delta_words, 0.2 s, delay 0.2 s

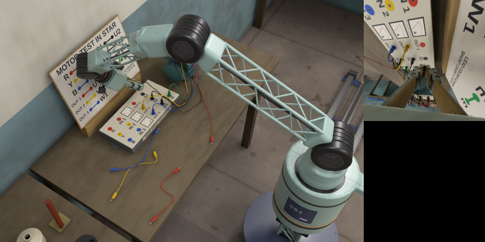R -209 1362 1283, 48 77 42, -67 1 75, 10. Base. Camera 2281, 0 78 62, 100 1 0

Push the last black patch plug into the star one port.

R down 17 away 1 tipaway 1 ccw 1 close 10 B500500500
